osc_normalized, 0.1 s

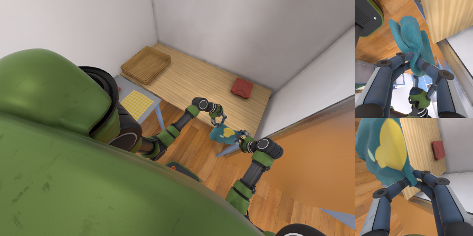R 518 -161 225, 71 29 -65, 71 -21 68, 0, tips 0 -12 143, 12 6 146, -12 3 146. L 513 -25 225, -7 -56 -82, 82 -50 27, 1, tips 0 11 144, 12 -8 146, -12 -8 146. Base. Camera 85 34 954, 38 25 -89, 55 -84 0

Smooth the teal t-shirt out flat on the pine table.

[-0.011, 0.000, -0.062, 0.005, 0.030, 0.018, 1.00, 0.000, 0.000, 0.000, 0.000, 0.000, 0.000, 0.000, 0.000, 0.000, -0.010, -0.003, -0.064, 0.000, 0.021, 0.021, 1.00, 0.000, 0.000, 0.000, 0.000, 0.000, 0.000, 0.000, 0.000, 0.000, 0.000, 0.000, 0.000]
